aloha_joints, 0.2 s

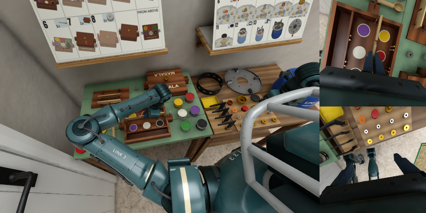R joints 108 57 -81 128 -67 102 -105, 320 -201 153, 0 0 -100, 0 -100 0, 110. L joints 114 60 -115 121 82 -100 -24, 394 334 55, 5 43 -90, 99 11 11, 5. Torso joints 235. Base. Camera 33 263 686, 54 -1 -84, -6 -100 -3
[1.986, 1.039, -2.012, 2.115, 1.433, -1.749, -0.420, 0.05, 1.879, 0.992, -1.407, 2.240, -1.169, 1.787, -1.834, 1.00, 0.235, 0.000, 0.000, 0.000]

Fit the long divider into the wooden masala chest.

[1.980, 1.040, -2.017, 2.119, 1.429, -1.751, -0.415, 0.00, 1.879, 0.990, -1.408, 2.239, -1.169, 1.787, -1.834, 1.00, 0.235, 0.000, 0.000, 0.000]
